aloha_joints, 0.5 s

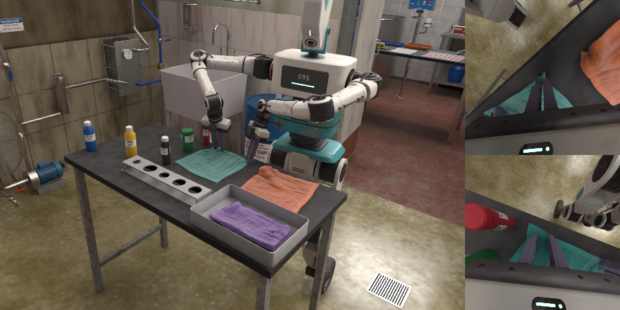R joints 99 76 -123 126 -93 80 -137, 260 -337 17, -26 -3 -97, -11 99 0, 26. L joints 84 -13 -106 101 66 -73 80, 288 -159 17, 20 -16 -97, 63 78 0, 6. Torso joints 392. Base. Camera 1604 548 791, -77 -46 -45, -53 85 3
[1.469, -0.223, -1.856, 1.763, 1.157, -1.281, 1.404, 0.05, 1.720, 1.322, -2.149, 2.206, -1.617, 1.395, -2.383, 0.21, 0.392, 0.000, 0.000, 0.000]

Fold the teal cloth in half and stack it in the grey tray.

[1.466, -0.231, -1.859, 1.747, 1.155, -1.282, 1.401, 0.06, 1.711, 1.312, -2.149, 2.204, -1.620, 1.382, -2.378, 0.06, 0.391, 0.000, 0.000, 0.000]
